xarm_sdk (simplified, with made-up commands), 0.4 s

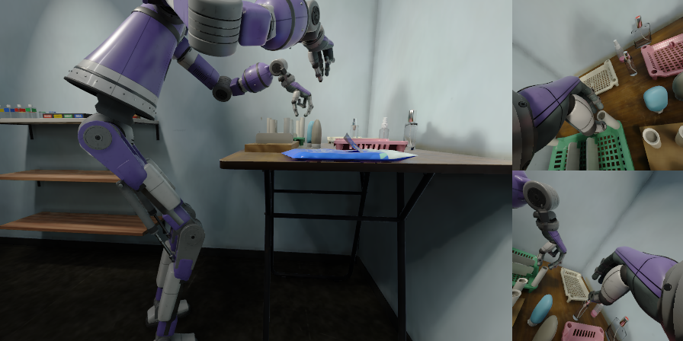R 517 -232 1001, 50 29 -82, 71 41 58, 24, tips 15 27 125, 23 66 125, 6 67 126, -10 40 66. L 593 -16 891, 0 0 -100, -95 31 0, 25, tips 14 -27 124, 24 -66 125, 6 -67 125, -10 -42 58. Base. Camera -24 -887 806, 41 90 -16, 91 -41 0
right.set_servo_cartesian([517.4, -232.1, 1000.8, 144.7, 0.0, 120.2])
right.set_gripper_position(216)
right.move_thumb(14.7, 27.0, 124.7)
right.move_index(23.4, 66.1, 125.4)
right.move_middle(5.9, 66.6, 125.9)
right.move_ring(-9.9, 40.3, 66.0)
left.set_servo_cartesian([592.9, -15.5, 891.3, 179.8, 0.1, -107.8])
left.set_gripper_position(218)
left.move_thumb(14.2, -26.5, 124.3)
left.move_index(23.7, -65.6, 125.1)
left.move_middle(5.9, -66.6, 125.3)
left.move_ring(-9.9, -42.1, 57.7)
base.move(0.0, 0.0, 0.0)

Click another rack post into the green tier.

right.set_servo_cartesian([517.1, -231.8, 1000.8, 144.8, 0.0, 120.2])
right.set_gripper_position(217)
right.move_thumb(14.7, 26.7, 124.8)
right.move_middle(5.8, 66.7, 125.9)
right.move_ring(-9.8, 40.3, 66.1)
left.set_servo_cartesian([580.1, -10.4, 883.2, 179.7, 0.1, -107.9])
left.set_gripper_position(226)
left.move_thumb(14.3, -26.2, 124.4)
left.move_index(23.7, -67.2, 125.1)
left.move_middle(5.9, -66.2, 125.3)
left.move_ring(-9.9, -40.6, 66.0)
